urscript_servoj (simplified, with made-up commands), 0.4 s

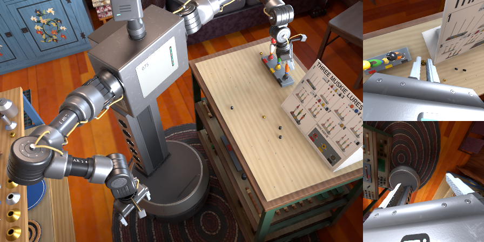R joints -41 123 21 131 -56 3 149, 366 -430 241, 0 0 -100, 0 -100 0, 110. L joints 105 81 -114 116 -68 -23 -31, 451 554 218, 36 18 -91, 47 -88 1, 15. Torso joints 807. Base. Camera 857 -604 1355, -44 41 -80, 76 64 -9
right: servoj([-0.7092, 2.1386, 0.3585, 2.2865, -0.9773, 0.0559, 2.6034])
right: rq_move(0)
left: servoj([1.8385, 1.4165, -1.9945, 2.0180, -1.1945, -0.3927, -0.5344])
left: rq_move(220)
set_torso([0.807])
set_base([0.000, 0.000, 0.0000])

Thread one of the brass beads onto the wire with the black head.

right: servoj([-0.7101, 2.1396, 0.3589, 2.2854, -0.9770, 0.0560, 2.6033])
left: servoj([1.9017, 1.6257, -1.8973, 1.9469, -1.2807, -0.3103, -0.8032])
left: rq_move(226)
set_base([0.000, 0.000, -0.0001])
